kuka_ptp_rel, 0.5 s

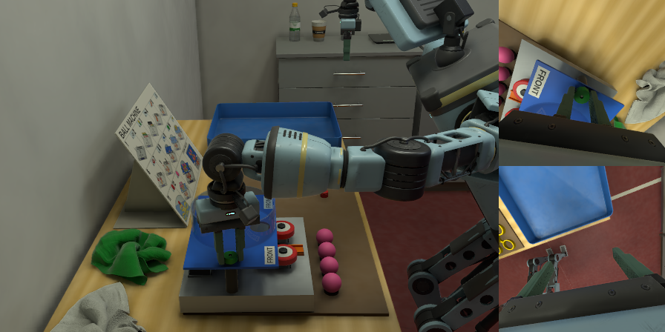R joints 39 119 7 103 122 -97 15, 380 -486 291, 0 0 -100, 0 -100 0, 110. L joints 133 53 -99 52 95 -94 -67, 600 537 137, 0 0 -100, 91 41 0, 27. Torso joints 348. Base. Camera 413 1373 728, 15 -89 -42, -99 -16 -3

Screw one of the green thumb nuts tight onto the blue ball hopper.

R: PTP_REL {A1 0.00, A2 -0.20, A3 0.50, A4 -0.13, A5 -0.09, A6 -0.45, A7 0.14}
L: PTP_REL {A1 -0.91, A2 -0.59, A3 2.37, A4 -1.22, A5 -1.47, A6 -1.50, A7 -59.47}
L: GRIP(18.1)
SET_torso({t1 -1.5})
